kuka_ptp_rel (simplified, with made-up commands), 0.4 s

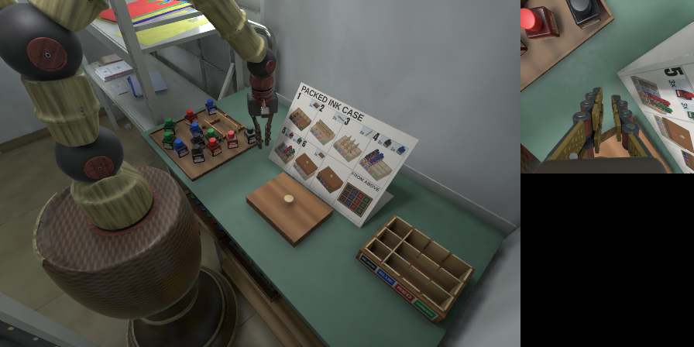R joints -19 5 36 101 -1 37 -58, 494 155 112, 1 -1 -100, 98 -21 1, 13. Torso joints 259. Base. Camera 231 -543 715, 23 66 -72, 94 -35 -2

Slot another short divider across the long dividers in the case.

PTP_REL {A1 -11.13, A2 2.42, A3 -0.73, A4 -2.79, A5 -0.31, A6 1.20, A7 -0.22}
